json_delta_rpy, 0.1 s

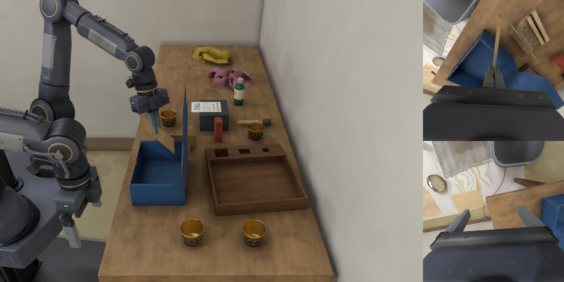R 367 -253 150, 0 0 -100, 0 100 0, 110. L 429 153 140, 19 -17 -97, 68 73 0, 2. Base. Camera 698 -771 772, -8 81 -58, 99 11 2

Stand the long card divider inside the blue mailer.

{"left": {"position": {"x": 4.2, "y": -11.6, "z": -0.3}, "rotation": {"roll": 0.2, "pitch": 0.1, "yaw": -3.9}, "grip": 0.00}}
